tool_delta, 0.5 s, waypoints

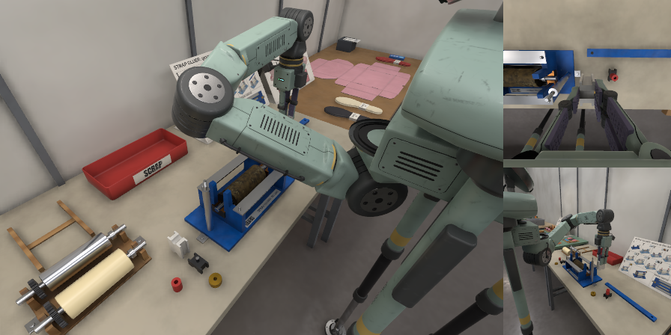R 111 394 717, 0 100 -1, 60 1 80, 24. Base. Camera 1385, 2 65 76, 100 -3 0

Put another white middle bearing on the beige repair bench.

R506524615499501500492 B500500500
